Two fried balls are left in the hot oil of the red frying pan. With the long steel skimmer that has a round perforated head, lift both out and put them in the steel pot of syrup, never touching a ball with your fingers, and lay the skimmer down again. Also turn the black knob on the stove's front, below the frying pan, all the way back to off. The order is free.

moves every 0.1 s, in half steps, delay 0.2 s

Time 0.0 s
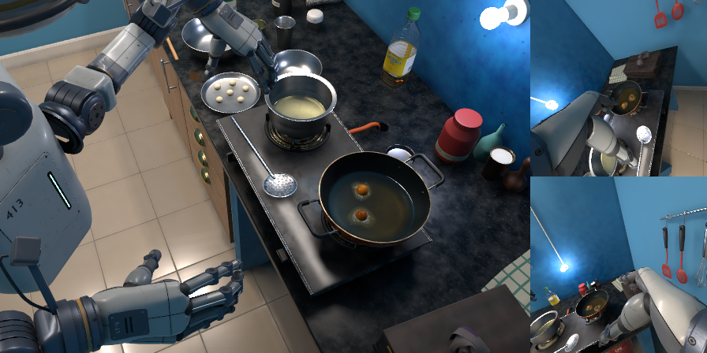C553 R477639317534554577594479474096t515488623i521606624m504606625r487607622l472604602e408671252 L487646414500600500406500535096t515512623i521394624m504394625r487393622l472396602e440648460

hold
R500504500 L500504500
R500514500e500514500 L500514500e500514500
R500528500e502530501 L500530500e500528500
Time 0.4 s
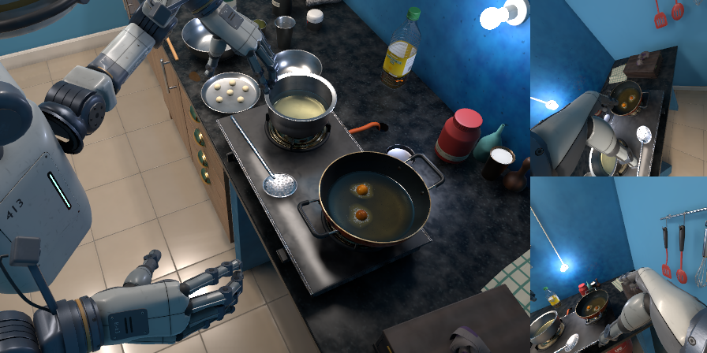C553 R477639317534554577594479474096t515488623i521606624m504606625r487607622l472604602e408671252 L487646414500600500406500535096t515512623i521394624m504394625r487393622l472396602e440648460

R500542500e500542500 L500542500e500542500
R500552500e496548500 L500550500e500550500
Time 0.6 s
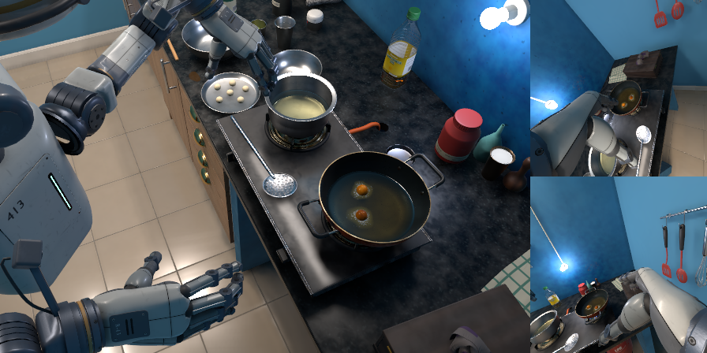C553 R477642317534554577594479474096t515488623i521606624m504606625r487607622l472604602e408674252 L487649414500600500406500535096t515512623i521394624m504394625r487393622l472396602e440652460

R500552500e496548500 L500550500e500552500
R500546500e498544499 L500546500e500546500
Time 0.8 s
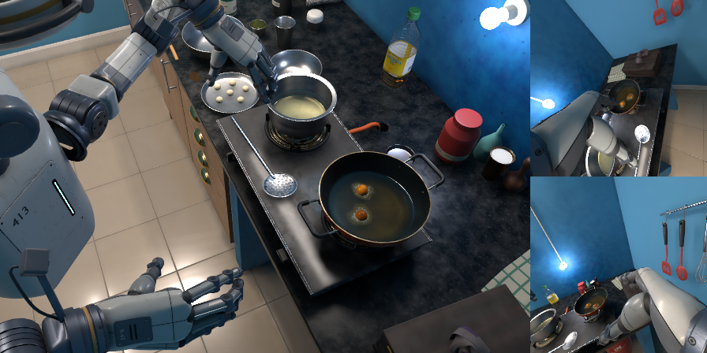C553 R477646317534554577594479474096t515488623i521606624m504606625r487607622l472604602e408676252 L487653414500600500406500535096t515512623i521394624m504394625r487393622l472396602e440654460

R500542500e500542500 L500544500e500544500
R500542500e500542500 L500542500e500542500
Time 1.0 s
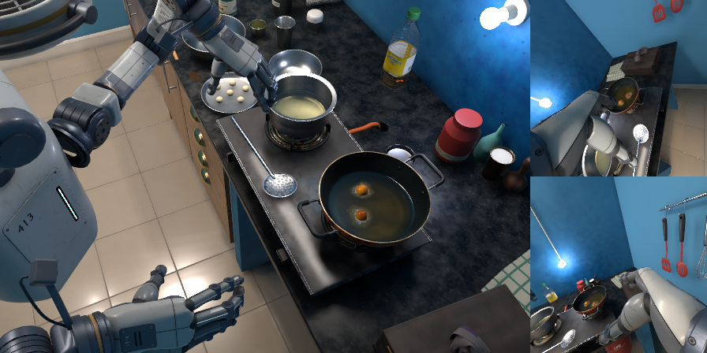C553 R477653317534554577594479474096t515488623i521606624m504606625r487607622l472604602e407684252 L487660414500600500406500535096t515512623i521394624m504394625r487393622l472396602e440662460

R500538500e500538500 L500538500e500538500
R500538500e500538500 L500538500e500538500
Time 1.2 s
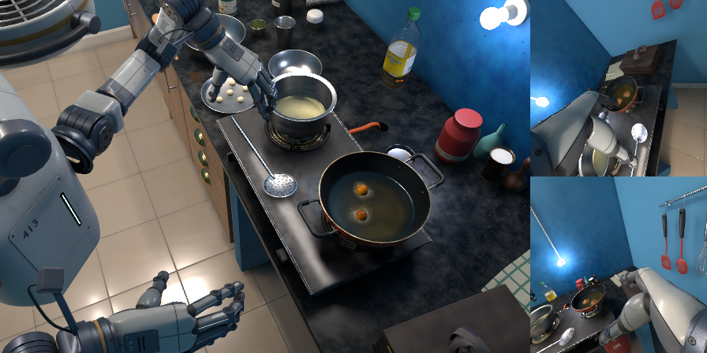C553 R477657317534554577594479474096t515488623i521606624m504606625r487607622l472604602e407687252 L487663414500600500406500535096t515512623i521394624m504394625r487393622l472396602e440665460

R500536500e502536501 L500536500e500536500
R500536500e502536501 L500536500e500536500
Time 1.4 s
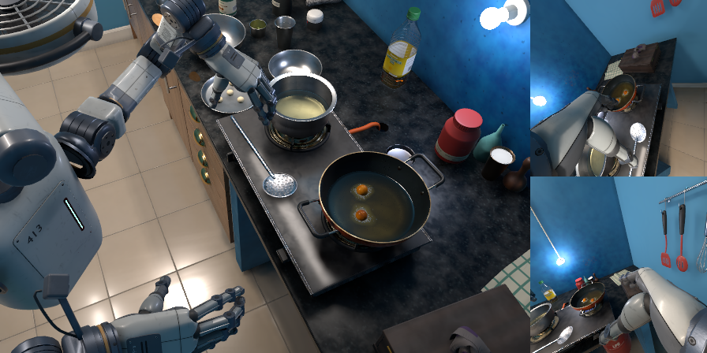C553 R477662317534554577594479474096t515488623i521606624m504606625r487607622l472604602e407693252 L487669414500600500406500535096t515512623i521394624m504394625r487393622l472396602e440671460

R500536500e500536500 L500536500e500536500
R500536500e500536500 L500536500e500536500
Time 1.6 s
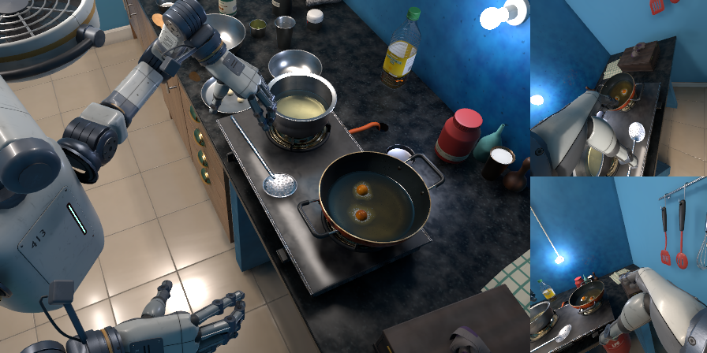C553 R477665317534554577594479474096t515488623i521606624m504606625r487607622l472604602e407695252 L487672414500600500406500535096t515512623i521394624m504394625r487393622l472396602e440673460

R500528500e504530500 L500528500e500528500
R500514500e509518499 L500514500e500514500
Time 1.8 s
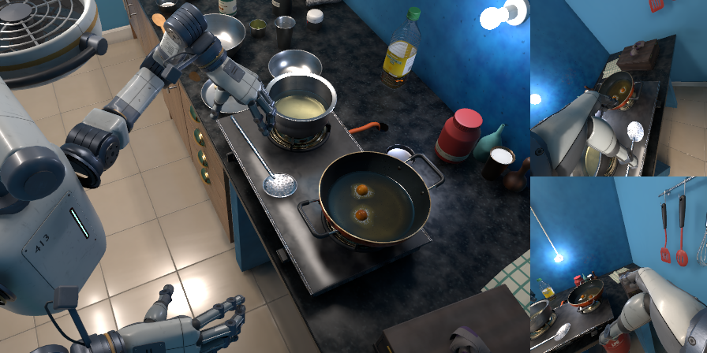C553 R477669317534554577594479474096t515488623i521606624m504606625r487607622l472604602e407699252 L487676414500600500406500535096t515512623i521394624m504394625r487393622l472396602e440677460

hold
hold
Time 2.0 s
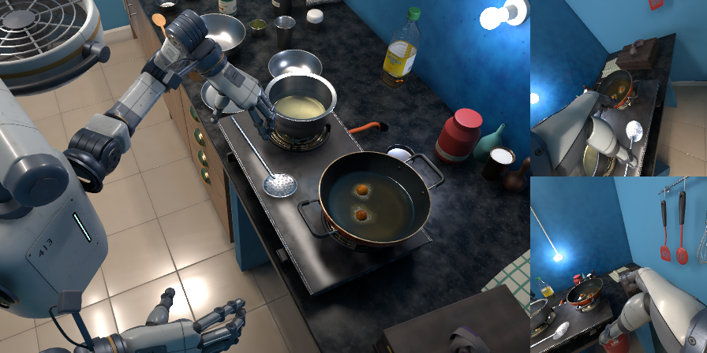C553 R477672317534554577594479474096t515488623i521606624m504606625r487607622l472604602e407702252 L487678414500600500406500535096t515512623i521394624m504394625r487393622l472396602e440680460

L500500500
hold
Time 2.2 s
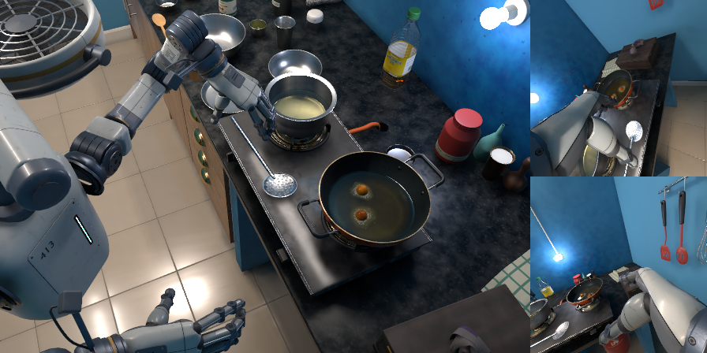C553 R477671317534554577594479474096t515488623i521606624m504606625r487607622l472604602e408703252 L487678414500600501406500535096t515512623i521394624m504394625r487393622l472396602e440680460

hold
Lm500503500
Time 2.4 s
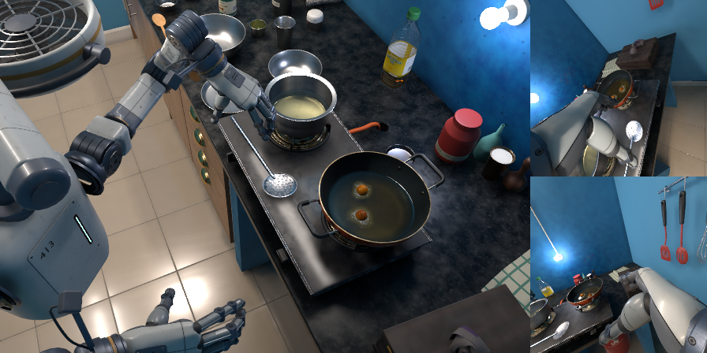C553 R477671317534554577594479474096t515488623i521606624m504606625r487607622l472604602e408703252 L487678414500600500406500535096t515512623i521394624m504394625r487393622l472396602e440681460

Li498500500m500520498r500513502l500503502
Li496500500m500547483r501546492l502524507
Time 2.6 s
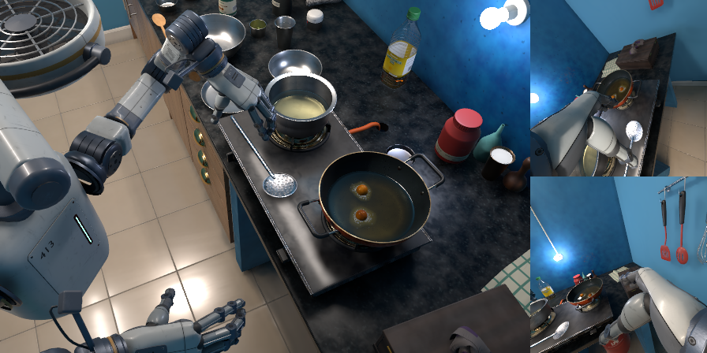C553 R477671317534554577594479474096t515488623i521606624m504606625r487607622l472604602e408703252 L487678414500600500406500535096t515512623i521394624m504394625r487393622l472396602e440681460

Li495500500m502556459r502562468l506556494
Lm502541454r502551450l507562465
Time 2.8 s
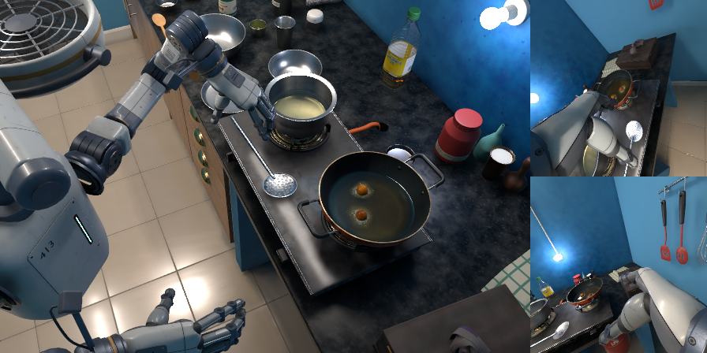C553 R477672317534554577594479474096t515488623i521606624m504606625r487607622l472604602e408703252 L487678414500600500406500535092t515512623i519394624m504416622r488410623l472402605e440681460

Li498500500m502517466r501522456l504540454
Lr501505477l502511463
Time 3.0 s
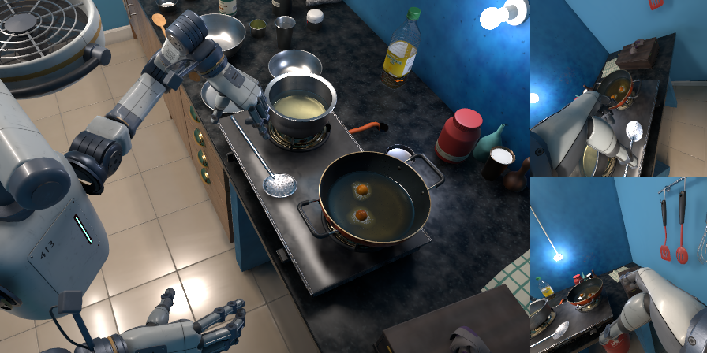C553 R477672317534554577594479474096t515488623i521606624m504606625r487607622l472604602e408703252 L487678414500600500406500535073t515512623i516395624m505453589r489455593l477450598e440681460

Ll501500487
Lr501500498
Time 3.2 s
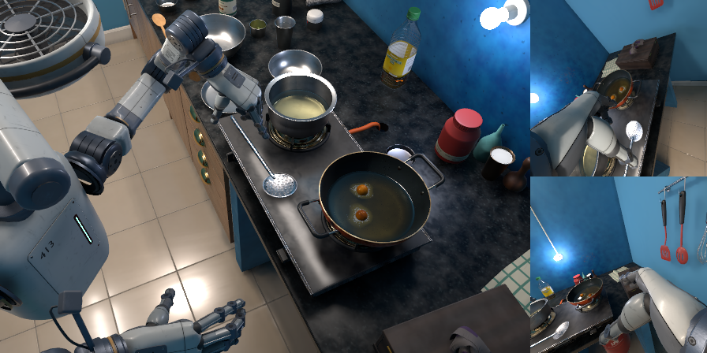C553 R477672317534554577594479474096t515488623i521606624m504606625r487607622l472604602e408703252 L487678414500600500406500535072t515512623i516395624m506456576r489460571l478462565e440681460

Re487486490 Lm500500499r500500498l500500498
Re472468480 Lr500500498l500499497
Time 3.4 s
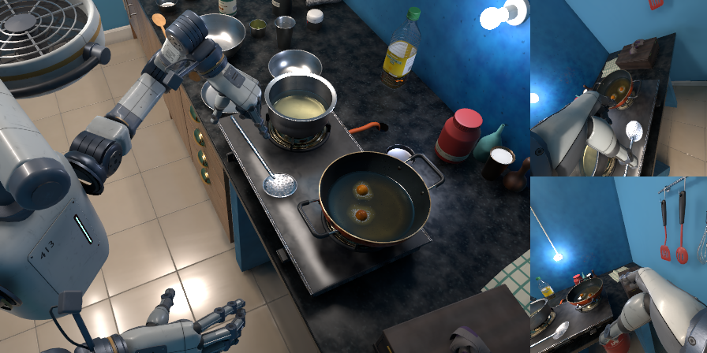C553 R477672317534554577594479474096t515488623i521606624m504606625r487607622l472604602e408703252 L487678414500600500406500535072t515512623i516395624m506457575r490460570l479462563e440681460

Re464456477 Lr500500498
Re463452478 Lr500500498
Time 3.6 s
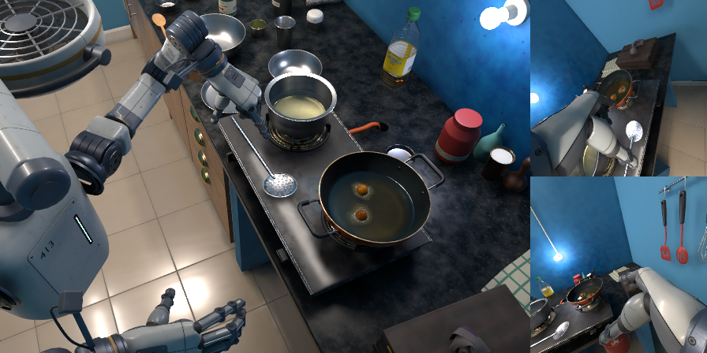C553 R477672317534554577594479474096t515488623i521606624m504606625r487607622l472604602e407702251 L487678414500600500406500535072t515512623i516395624m506456575r490460569l479462561e440681460

Re465454481 Lr500500498
Re467460484
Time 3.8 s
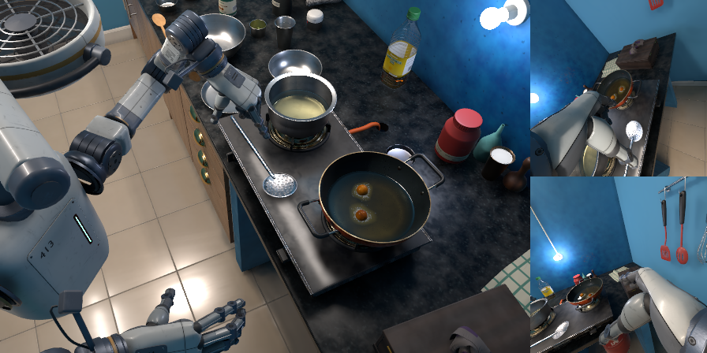C553 R477672317534554577594479474096t515488623i521606624m504606625r487607622l472604602e403698249 L487678414500600500406500535072t515512623i516395624m506456574r490460568l479461560e440681460

Re470462488
Re473460491
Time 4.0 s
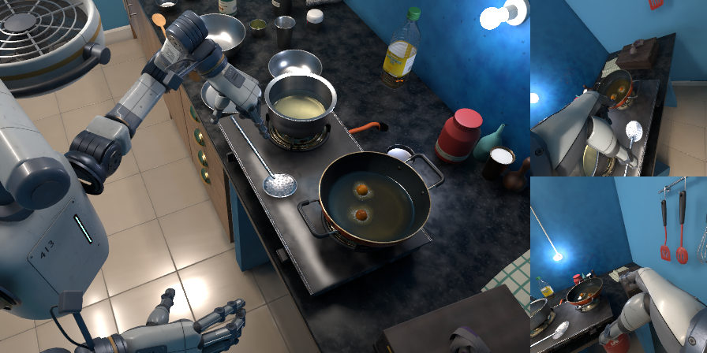C553 R477672317533554577594479474096t515488623i521606624m504606625r487607622l472604602e398691246 L487678414500600500406500535072t515512623i516395624m506456574r490460567l479461560e440681460

Re473462491
Re478464495 Le501500498
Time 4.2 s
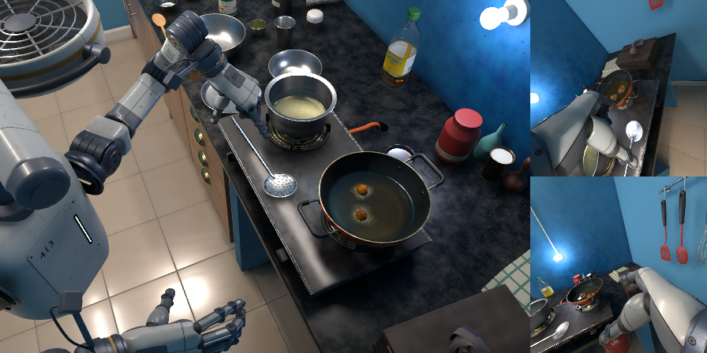C553 R477672317534554577594479474096t515488623i521606624m504606625r487607622l472604602e396688245 L487678414500600500406500535072t515512623i516395624m506456574r490460567l479461560e440681460

Re479466498
Re483468499
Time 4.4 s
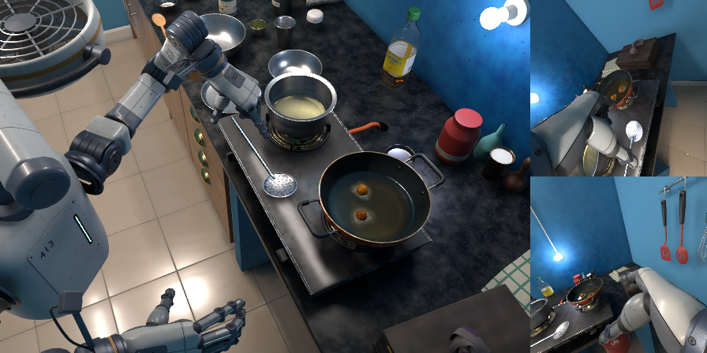C553 R477672317534554577594479474096t515488623i521606624m504606625r487607622l472604602e393682244 L487678414500600501406500535072t515512623i516395624m506456574r490460567l479461560e440681460

R500502500503500503500t500510501i500490501m500489500r500489500l500492504 Lt500490501i499510501
R503508503510498508500t500512501i500488501m500488500r500488500l500491505e497490501 Lt500488501i499511501
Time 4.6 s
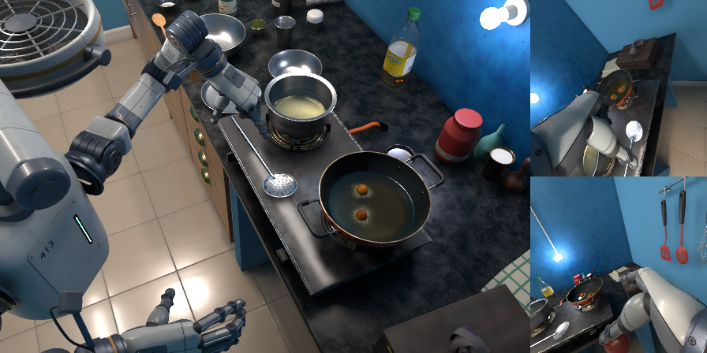C553 R477672317534554577594479474096t515488623i521606624m504606625r487607622l472604602e391679244 L487678414500600500406500535072t515512623i516395624m506456574r490460567l479461560e440681460

R507518509518496518500t500513501i500486501m500488500r500489500e508498501 Lt500487501i500513501
R509530515532496533500t500512500i500489500m500488500r500489500l501493503 Lt500490497i500513491
